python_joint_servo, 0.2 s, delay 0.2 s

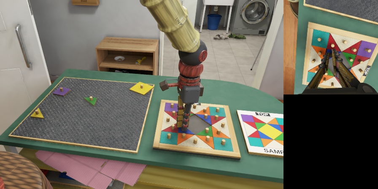R joints 40 33 32 75 0 40 32, 525 -412 892, -1 0 -100, 95 31 -1, 11. Torso joints 287. Camera -115 -404 1430, 82 19 -55, 22 -98 -1
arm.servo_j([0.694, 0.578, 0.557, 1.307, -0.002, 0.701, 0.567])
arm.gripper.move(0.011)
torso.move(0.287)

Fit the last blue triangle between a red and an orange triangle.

arm.servo_j([0.694, 0.575, 0.561, 1.313, -0.002, 0.694, 0.567])
arm.gripper.move(0.008)
